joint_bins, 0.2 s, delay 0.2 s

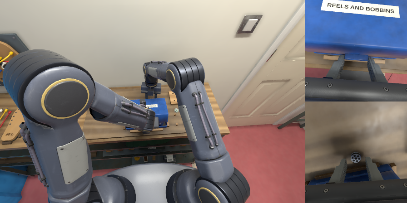R joints -27 66 -19 65 2 64 26, 553 -33 46, -14 2 -99, -17 -99 1, 40. L joints -52 39 -11 126 -65 25 101, 363 4 87, 38 0 -93, 0 -100 0, 49. Torso joints 551. Base. Head -4 53. Camera 46 -6 716, 59 -4 -80, -7 -100 0

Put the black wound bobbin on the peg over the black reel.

128 128 128 128 128 128 128 93 128 128 128 128 128 128 128 92 128 128 128 128 128 128
